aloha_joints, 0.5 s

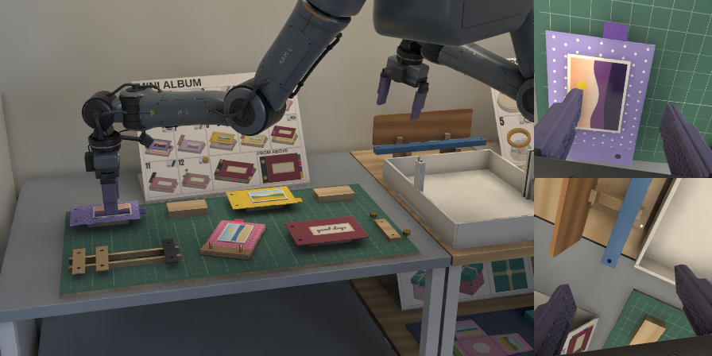R joints -31 -3 4 142 2 -101 -96, 278 -262 193, 18 0 -98, -98 0 -18, 94. L joints 28 7 14 58 26 -88 13, 554 419 68, -1 -1 -100, -81 58 1, 74. Torso joints 662. Base. Camera -705 1205 702, 65 -66 -37, -71 -70 -1
[0.497, 0.116, 0.250, 1.016, 0.454, -1.533, 0.220, 0.79, -0.537, -0.050, 0.063, 2.475, 0.035, -1.758, -1.684, 1.00, 0.662, 0.000, 0.000, 0.000]

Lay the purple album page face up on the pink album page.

[0.667, 0.135, 0.285, 0.738, 0.412, -1.397, 0.288, 0.79, -0.536, -0.051, 0.064, 2.475, 0.036, -1.760, -1.686, 1.00, 0.662, 0.000, 0.000, 0.000]
